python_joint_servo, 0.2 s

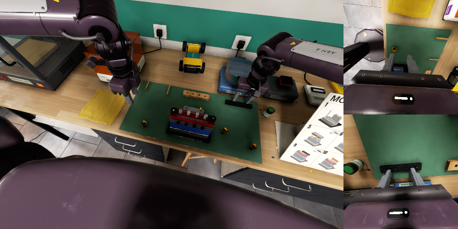R joints 99 24 -123 65 -66 19 133, 601 -215 815, 0 0 -100, 0 100 0, 54. L joints 132 55 -126 124 -77 18 64, 400 239 946, 0 0 -100, 100 0 0, 35. Torso joints 664. Base. Camera 122 17 1359, 50 13 -86, 24 -97 0
right.servo_j([1.728, 0.424, -2.145, 1.139, -1.150, 0.337, 2.314])
right.gripper.move(0.054)
left.servo_j([2.303, 0.958, -2.194, 2.169, -1.348, 0.322, 1.118])
left.gripper.move(0.035)
torso.move(0.664)
base.move(0.000, 0.000, 0.000)

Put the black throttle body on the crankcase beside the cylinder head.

right.servo_j([1.700, 0.417, -2.146, 1.122, -1.133, 0.326, 2.313])
